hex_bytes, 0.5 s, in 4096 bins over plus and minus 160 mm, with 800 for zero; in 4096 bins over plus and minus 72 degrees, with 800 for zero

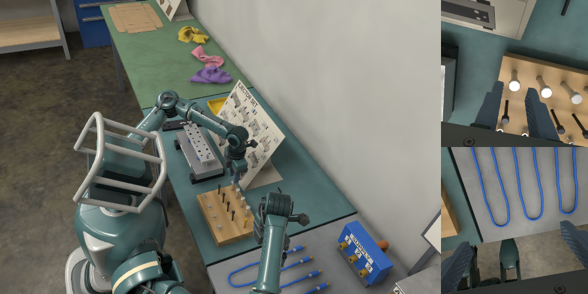R 173 893 532, 0 100 0, 40 0 -92, 110. L 101 1024 929, 1 100 0, 39 0 -92, 29. Base. Camera 1140, 3 68 73, 100 -5 0

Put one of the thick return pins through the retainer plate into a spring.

8008008008008008000008027FE8F78017FE80DBD3800800800
